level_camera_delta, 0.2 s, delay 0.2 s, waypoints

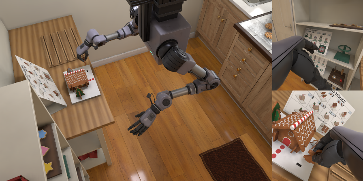R -409 1267 1207, -3 100 2, -91 -2 -41, 2, tips 15 38 124, 21 55 126, 5 55 125, -12 42 56, -28 39 51. L -22 1181 618, -69 72 2, 30 25 92, 96, tips 15 12 123, 26 -105 124, 5 -106 125, -16 -106 122, -40 -102 103. Base. Camera 1425, -1 81 58, 100 1 0

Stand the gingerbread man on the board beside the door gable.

R500561500500500501498t502516494i499491496m500492496r500500500l500500500 L500500500500499500500 B500499500
